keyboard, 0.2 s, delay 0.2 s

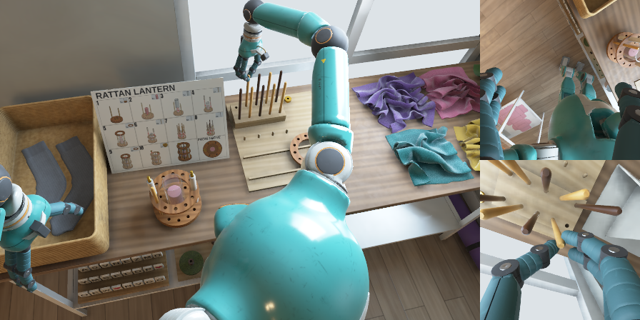R 62 957 935, -4 99 -15, -76 -13 -63, 6, tips 0 -9 145, 12 10 147, -12 17 147. L -317 666 219, 0 100 1, 39 -1 92, 126, tips 0 75 145, 12 -74 147, -12 -74 147. Base. Camera 1162, 3 85 52, 100 -4 0

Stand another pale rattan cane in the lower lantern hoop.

R> r41 x6
